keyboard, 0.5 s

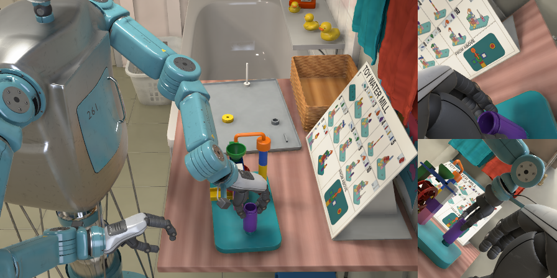R -138 831 756, 64 74 19, 71 -67 21, 36, tips 15 21 125, 21 72 125, 5 73 126. L 69 836 849, 0 100 7, -90 3 -43, 26, tips 16 -26 124, 22 -66 125, 4 -67 125. Base. Camera 930, -2 59 81, 100 4 0

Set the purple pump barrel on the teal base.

R> x1 L> f4 s1 k2 l1 x15
